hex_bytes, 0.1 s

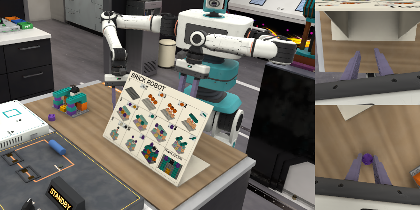R -139 717 1386, 4 98 -20, -99 0 -17, 31. L 144 561 1167, -12 98 -17, -81 0 59, 41. Base. Camera 748, 3 44 90, 100 -6 0

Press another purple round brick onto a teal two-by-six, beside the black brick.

81B800784800800800E2E800800800800800800AEE800800800
